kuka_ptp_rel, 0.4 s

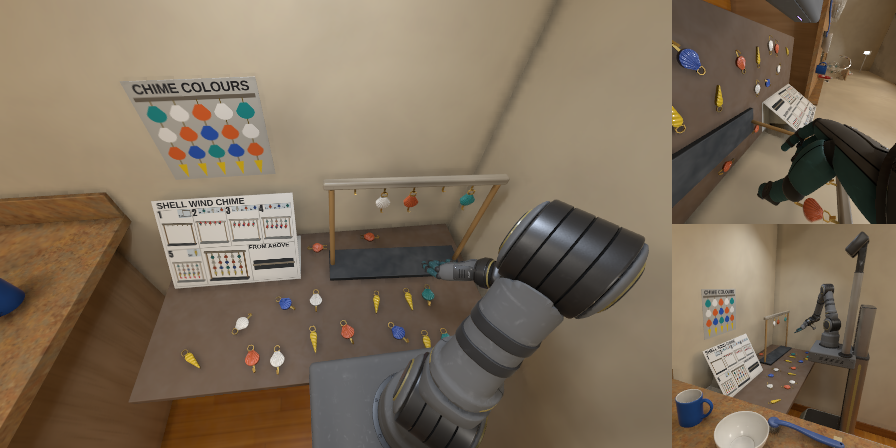R joints 42 17 -17 131 -112 -74 -32, 361 -152 239, 78 -2 -62, 2 100 0, 33, tips 13 8 105, 13 71 106, 5 36 63. Torso joints 588. Base. Head -7 49. Camera 17 149 818, 66 -8 -75, -12 -99 0

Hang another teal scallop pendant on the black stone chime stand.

PTP_REL {A1 -0.65, A2 13.01, A3 -4.96, A4 -6.27, A5 -13.32, A6 4.62, A7 9.46}
